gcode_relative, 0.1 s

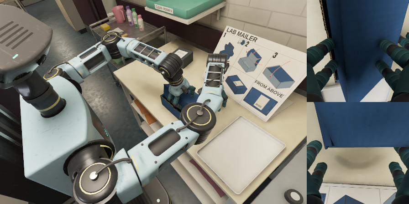R 610 -77 61, 1 0 -100, 0 100 0, 99, tips 19 -58 131, 19 58 131, -19 58 131, -19 -58 131. L 483 -19 120, 23 0 -97, 97 1 23, 59, tips 18 37 131, 19 -39 131, -19 -39 131, -19 36 131. Base. Camera 162 -411 673, 27 63 -73, 81 -56 -17

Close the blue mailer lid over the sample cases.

T1 G91 G1 X0.0 Y0.0 Z0.0 A0.0 B0.0 C0.0 S101.6
T2 G91 G1 X-1.3 Y-0.3 Z-3.1 A0.0 B-1.6 C0.0 S58.8
T2 M100 (index) 0.0 -1.1 0.9
T2 M100 (ring) 0.0 0.9 -0.2
